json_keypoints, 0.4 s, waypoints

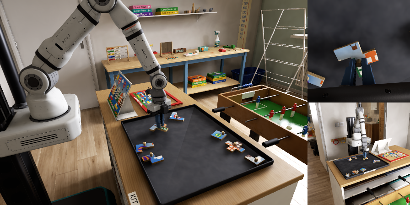R 524 -122 47, 0 0 -100, 94 34 0, 10. Base. Camera 235 -860 536, 30 85 -42, 93 -36 -5
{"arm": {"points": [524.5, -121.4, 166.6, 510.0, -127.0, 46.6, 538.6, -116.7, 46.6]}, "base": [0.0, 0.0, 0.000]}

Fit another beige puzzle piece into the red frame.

{"arm": {"points": [535.8, -93.7, 200.1, 525.6, -95.8, 80.1, 545.5, -92.5, 80.1]}}
